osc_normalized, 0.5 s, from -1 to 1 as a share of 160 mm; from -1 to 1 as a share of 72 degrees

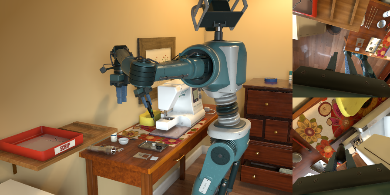R 514 -191 946, -27 -18 -95, -33 -91 26, 25. L 359 328 1095, 1 0 -100, 1 -100 0, 24. Base. Camera -365 1397 1382, 48 -85 -21, -87 -49 -2

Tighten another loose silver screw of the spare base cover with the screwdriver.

[-0.003, 0.008, -0.019, 0.158, 0.107, 0.551, 1.00, 0.000, 0.000, 0.000, 0.000, 0.000, 0.000, 0.55, 0.000, 0.000, 0.000]
